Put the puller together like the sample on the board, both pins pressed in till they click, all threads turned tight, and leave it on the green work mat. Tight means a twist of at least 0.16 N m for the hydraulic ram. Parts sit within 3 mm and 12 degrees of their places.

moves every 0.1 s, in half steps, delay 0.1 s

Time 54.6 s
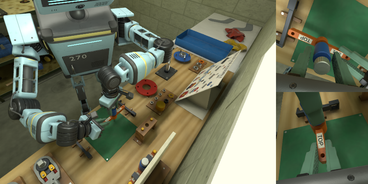C549 R477662342552561560576500435014e383646346 L483651351501600499473499404040e540595403

L500500500501388503500
L500500500500408500500
L500498500500454500500
L500500500500488500500
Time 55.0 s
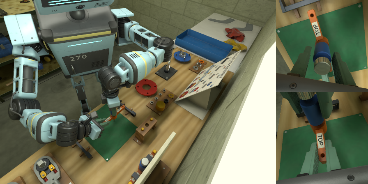C549 R477662342552561560576500435014e383646346 L483651351501600499543499410040e540593403

hold
L500500500
L500500500500522500460
L500500500501566498500
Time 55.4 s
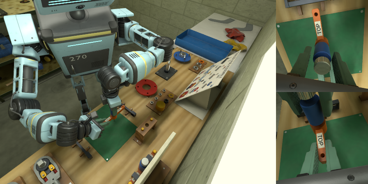C549 R477662342552561560576500435014e383646346 L483651351501600499543499410040e540594403

L500500500501600498500
L500500500501612498500
L500500500500612500500
L500500500500612500500
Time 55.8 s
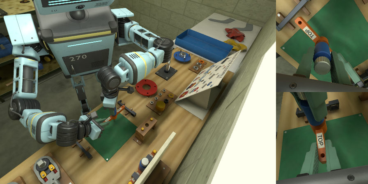C549 R477662342552561560576500435014e383646346 L483651351501600499471499404030e540595403

L500500500499612497500
L500500500499612497500e500496500
R499500502 L500500500501614498500
L501500498501614498500
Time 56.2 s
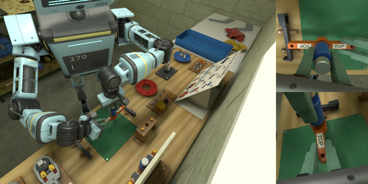C549 R477662342552561560576499435014e383647346 L483651351501600499409500459030e540595403

L501500498498612499500
L501500498498612499500
L500500500498614499500
L498500499499614497500
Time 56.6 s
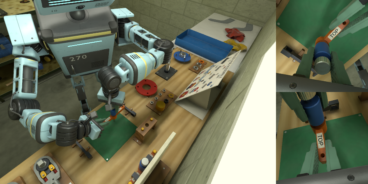C549 R476662342552561560576499435014e383646346 L483651351500600500409500542030e540597403

R500500500 L498500499499612497500
L499500497500612500500e498498499
R502500501 L500500500500612500500
L500500500498612499500
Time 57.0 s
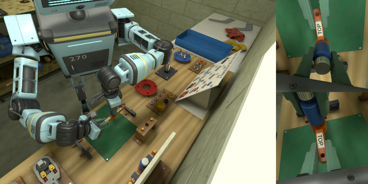C549 R476662342552561560576499435014e383646346 L483651351500600500472500596030e540597403

R502500501 L500500500498614499500
L500500500500614500500
L500500500500612500500
R500500500 L500500500498612499500
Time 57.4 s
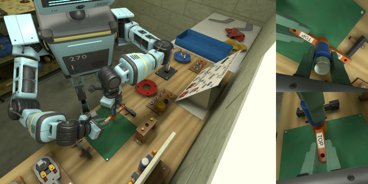C549 R476662342552561560576499435014e383646346 L483651351500600500554500584030e540598403

L500500500498614499500
L500500500501614498500e500494500
L500500500501612498500
L500500500498612499500
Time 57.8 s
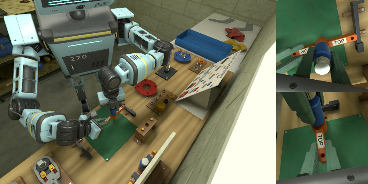C549 R476662342552561560576499435014e383646346 L483651351501600500599499514030e540598403

L500500500498612499500
L500500500500604500500
L500500500500570500500
L502500501500534500510
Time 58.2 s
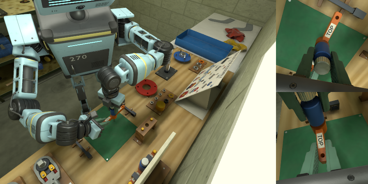C549 R476662342552561560576500435014e383646346 L483651351500600499580499440030e540599403

L502500501500506500500
L502500501500478500500
R500500500 L500500500499438502500
L498500499499404502500
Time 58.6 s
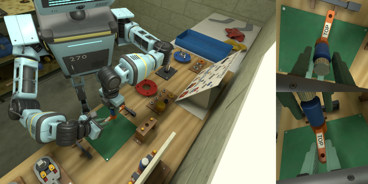C549 R476662342552561560576500435014e383646346 L483651351501600500583499444040e540599403

L500500500499390502500e498492499
L500498500500388500500
L501498498500388500500
L500500500499388502500
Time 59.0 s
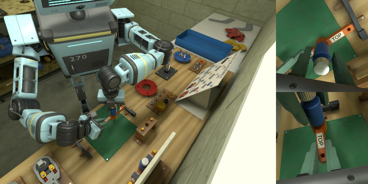C549 R476662342552561560576500435014e383646346 L483650351501600499597499523040e540597403

L500502500499386502500
L500500500499386502500
L500500500499388502500
L500500500499388502500e500494500
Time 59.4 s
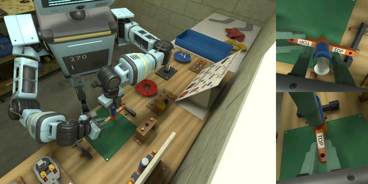C549 R476662342552561560576500435014e383646346 L483650351501600499546501589040e540598403

L500500500499388502500
L500500500499388502500
L500500500501388503500
L500500500501388503500
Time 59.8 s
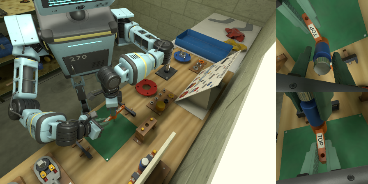C549 R476662342552561560576500435014e383646346 L483651351501600499463501593040e540597403

L500500500499388502500e501488503
L500500500499388502500
L500500500500388500500
L500502500500388500500
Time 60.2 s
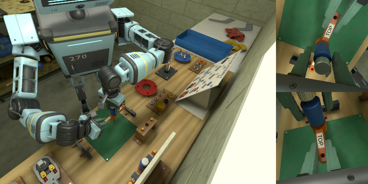C549 R476662342552561560576499435014e383646346 L483650351500600499406500533040e540596403

L498498499499388502500
L500500500499388502500
L500500500499386502500
L500500500499386502500
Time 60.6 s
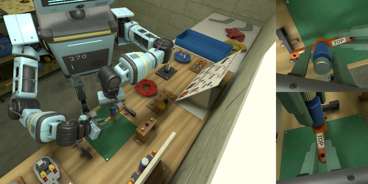C549 R476662342552561560576500435014e383646346 L483651351501600499413500450040e540596403

L500500500501388503500e500490500
L500500500502388501500
L500500500500388500500
L500500500499388502500
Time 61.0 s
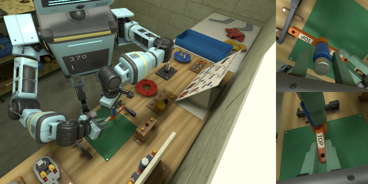C549 R476662342552561560576500435014e383646346 L483651351501600499481499402040e540594403

L500500500499390502500
L500500500500426500500
L500500500500472500500
hold
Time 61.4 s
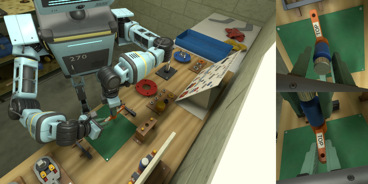C549 R476662342552561560576500435014e383646346 L483651351501600499544499410040e540594403

hold
L500500500500548500460
L500500500501596498500
L500500500501610498500
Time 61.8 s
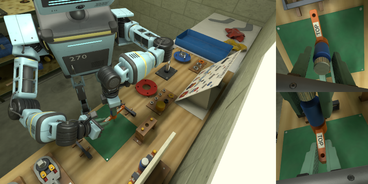C549 R476662342552561560576500435014e383646346 L483651351500600499521499402030e540594403

L500500500501612498500
L500500500501612498500e500498500
L500500500501612498500
R500500500 L500500500501612498500
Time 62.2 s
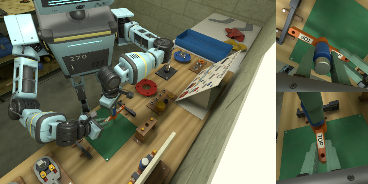C549 R476662342552561560576499435014e383646346 L483651351500600499441500420029e540595403

L500500500499614497500
L500500500498614499500
L500500500500612500500
L500500500501612498500
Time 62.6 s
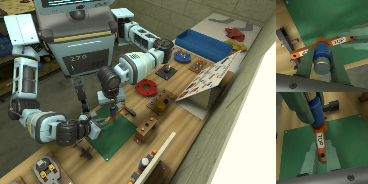C549 R476662342552561560576499435014e383646346 L483651351500600499400500493029e540596403

L500500500499612497500
R500500500 L500500500498612499500e500498500
L500500500500614500500
L501500498500614500500
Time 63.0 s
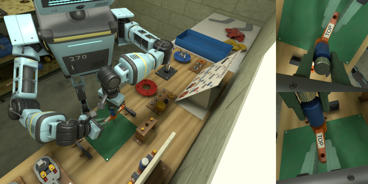C549 R476662342552561560576499435014e383646346 L483651351500600499429501570029e540597403

L501500498498612499500
L500500500498612499500
L500500500498612499500
L500500500498614499500e502496501
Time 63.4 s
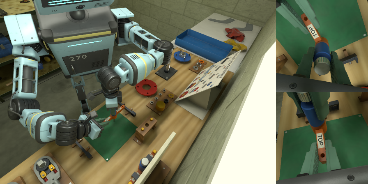C549 R476662342552561560576499435014e383646346 L483651351501600499506501600029e540598403

L500500500500614500500
L500500500500612500500
L500500500498612499500
L500500500498612499500
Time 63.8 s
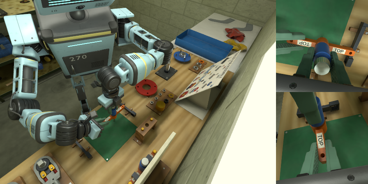C549 R476661342552561560576499435014e383646345 L483651351500600500579500561029e540598403

R500500500 L500500500500614500500
L501500498501614498500
L501500498498612499500
L502500501498610499500e502496501
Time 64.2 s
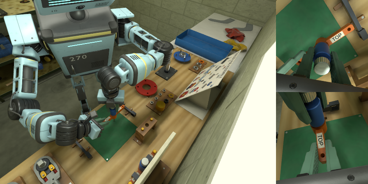C549 R476661342552561560576500435014e383646345 L483651351500600500598499479029e540599403

L502500501498584499500
L500500500500548500511
L500500500500514500500
L500500500500490500500
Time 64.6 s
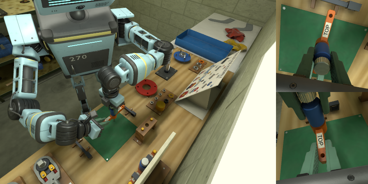C549 R476661342552561560576500435014e383646345 L483651351500600499575499434039e540598403

L500500500500454500500
L500500500500416500500
L500500500499394502500
L501500498499388502500
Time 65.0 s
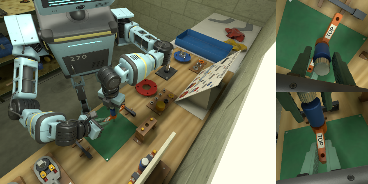C549 R476661342552561560576500435014e383646346 L483651351501600499596499473040e540598403

L501500498499388502500
L500500500499388502500e498492499
L500500500499388502500
L500500500499388502500
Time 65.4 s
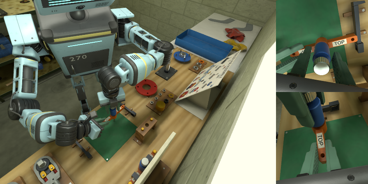C549 R476661342552561560576500435014e383646345 L483650351501600499584500555040e540597403

L500500500501386503500
L500500500501386503500
L500500500500388500500
L500500500500388500500e498492499
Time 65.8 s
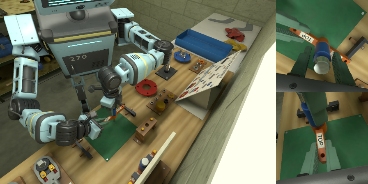C549 R476661342552561560576500435014e383646345 L483651351500600499513501599040e540598403

L500500500499388502500
L500500500499388502500
L500500500499388502500
L500500500499388502500
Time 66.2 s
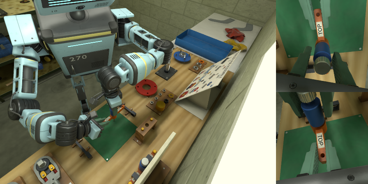C549 R476661342552561560576500435014e383646345 L483651351501600499434501575040e540597403

L500500500499388502500
L500500500499388502500e501490503
L500500500499388502500
L500500500501388503500
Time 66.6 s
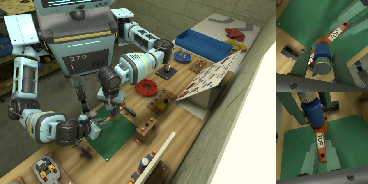C549 R476661342552561560576499435014e383645346 L483650351501600498400501499040e540595403

L499502502501388503500
L500498500500388500500
L500498500500388500500
L500500500499386502500e500492500
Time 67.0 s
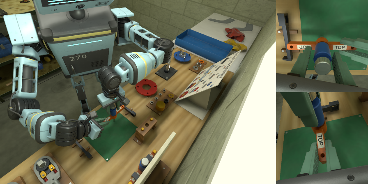C549 R476661342552561560576500435014e383646346 L483650351501600499435500424040e540595403

L500500500499386502500
L500500500501388503500
L500500500501388503500
L500500500500410500500
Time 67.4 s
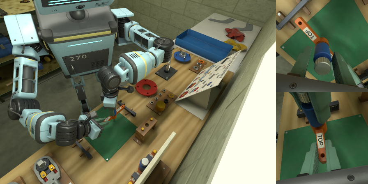C549 R476661342552561560576500435014e383646346 L483650351500600499515499401040e540594403

L500500500500454500500
hold
hold
L500500500500544500460
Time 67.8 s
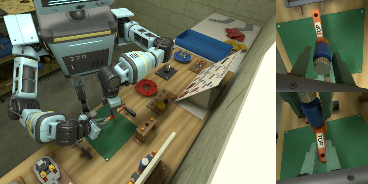C549 R476661342552561560576500435014e383646346 L483650351500600499545499411040e540594403

L500500500501588498500
L500502500501602498500e500498500
L500502500501602498500
L500502500501602498500
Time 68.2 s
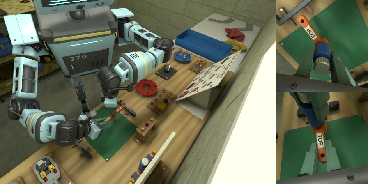C549 R476661342552561560576499435014e383646346 L483650351500600499485499401029e540594403

L500502500500604500500
L500502500498604499500
L500502500498604499500
L500502500499604497500
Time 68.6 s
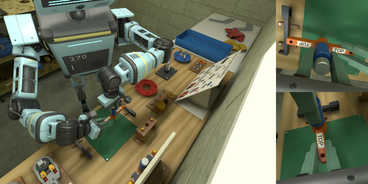C549 R476661342552561560576499435014e383646346 L483650351500600499419500441029e540596403

L500502500501602498500
L502502501500602500500
L502502501500604500500e502500501
R501500498 L502500501498604499500
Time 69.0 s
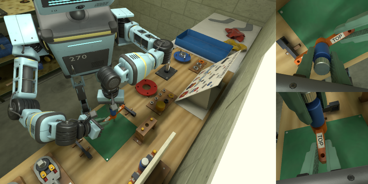C549 R476661342552561560576499435014e383646345 L483650351500600499401501515029e540596403

L500500500498598499500
L500500500500574500500
L500500500500548500500
L502500501500536500500
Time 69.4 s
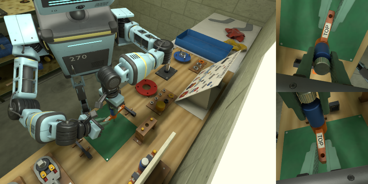C549 R476661342552561560576499435014e383646345 L483650351500600499429501570029e540597403

L502500501500534500500
L502500501500534500500
L500500500500540500500
L500500500498564499500
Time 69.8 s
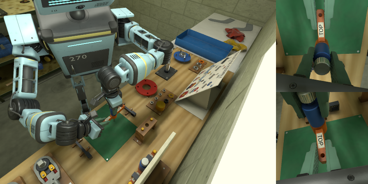C549 R476661342552561560576500435014e383646345 L483650351500600499450501587029e540597403

L500500500499588497500
L502500501501600498500e500496500
L502500501501602498500
L502500501500602500500
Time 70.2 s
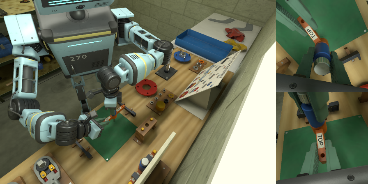C549 R476661342552561560576499435014e383646345 L483650351501600499514500599029e540597403

L501500498500600500500
L501500498498578499500
L500500500498554499500
L500500500498544499500
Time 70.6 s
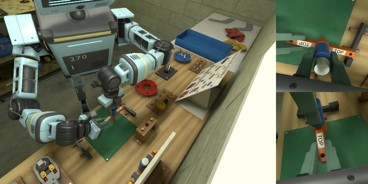C549 R476661342552561560576499435014e383646345 L483650351501600499571500570029e540598403

L500500500500544500500
L500500500500544500500
L500500500500542500500
L500500500500542500500
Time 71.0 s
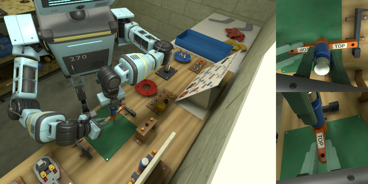C549 R476661342552561560576499435014e383646345 L483650351501600500590500543029e540598403

L500500500500542500500
L500500500500542500500
L500500500498542499500e500494500
L500500500498544499500
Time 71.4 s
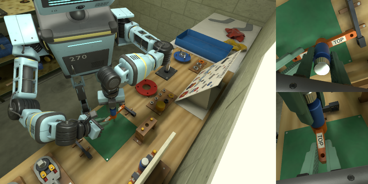C549 R476661342552561560576499435014e383646345 L483650351501600500599499512029e540598403

R502500501 L501500498500544500500
L501500498500542500500
L500500500500542500500
L500500500498542499500
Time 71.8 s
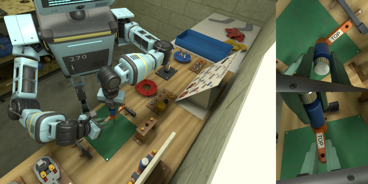C549 R476661342552561560576500435014e383646345 L483650351501600500598499480029e540598403

L500500500500542500500
L500500500500532500500
R500498500501500498500 L500500500500498500500
hold
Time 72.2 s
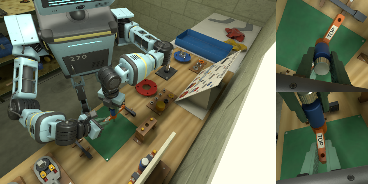C549 R476661342552561560576499435014e383646345 L483650351501600499590499457029e540598403

hold
hold
hold
L500500500500510500500
L500500500500520500500
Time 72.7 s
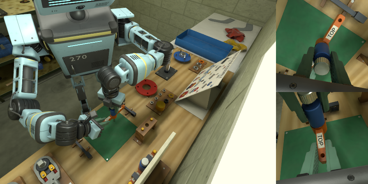C549 R476661342552561560576499435014e383646345 L483650351501600499592499461029e540598403

L500500500500516500500
L500500500500508500515
L500500500500502500500
L500500500500498500500
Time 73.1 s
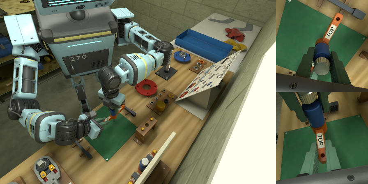C549 R476661342553561559575499434014e383646345 L483650351501600499588499453039e540598403

L500500500497486501500
L498502499493470500500
L499504497485450497500
L499508497479436495500
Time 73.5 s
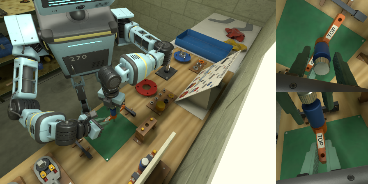C549 R477661342552561560576499435014e383646345 L483651350501600496595497469044e541598404

L499508497475430495500
L499508497471428493500
L501506498471426493500
L501508498470426494500
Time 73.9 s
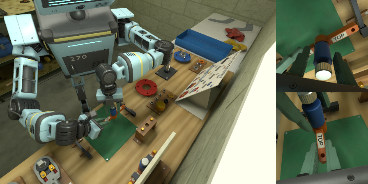C549 R477661342552561560576499435014e383646345 L483653350513597479597491523044e540598403

L504508498470430494500
L503508499473436494500
L502504501481450496500
L501502503488468497460
